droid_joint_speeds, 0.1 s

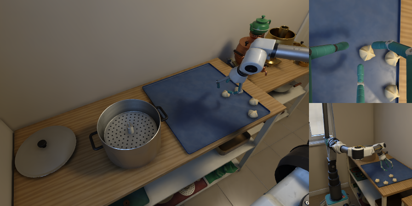R joints 122 80 -123 109 -111 67 -28, 556 -446 99, 44 -19 -88, -46 -89 -4, 55, tips 0 -34 199, 29 17 200, -29 17 200. Torso joints 322. Base. Camera 72 262 799, 61 -33 -72, -51 -86 -4

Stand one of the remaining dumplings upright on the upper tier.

[-0.06, 0.03, 0.02, -0.10, 0.01, -0.01, -0.11, 0.69, 0.000, 0.000, 0.000, 0.000, 0.000, 0.000, 0.000, 0.000, 0.000, 0.000, 0.000, 0.000, 0.00]
